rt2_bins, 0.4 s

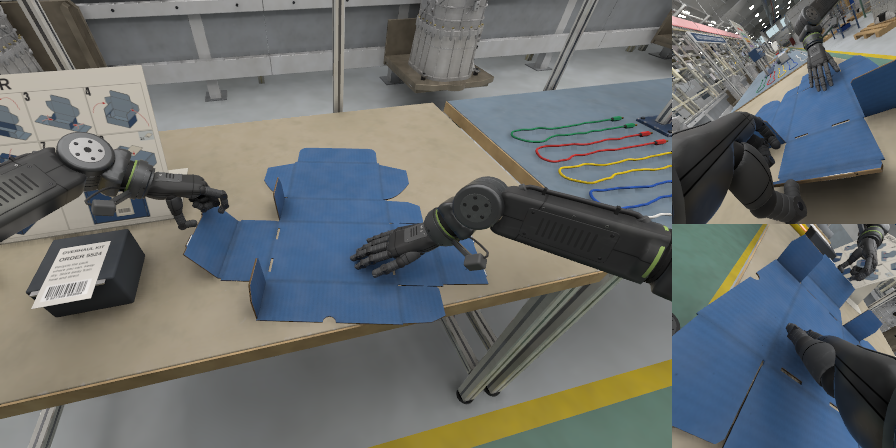R 486 -119 -8, 2 -4 -100, 16 99 -4, 26, tips 46 87 62, 22 120 82, 3 131 83, -15 121 83, -34 104 70. L 550 238 64, -4 -30 -95, -39 88 -26, 25, tips 13 -14 89, 13 -67 91, 5 -36 62, -8 -34 56, -18 -33 50. Base. Head 0 45. Camera 127 4 473, 71 0 -70, 0 -100 0

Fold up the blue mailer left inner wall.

0 129 128 127 128 128 128 221 128 128 128 128 128 128 128 128 128 128 128 129 128 128 128 128 90 128 128 128 128 178 128 130 129 128 128 128 128 128 128 128 128 128 128 128 128 128 128 128 128 128
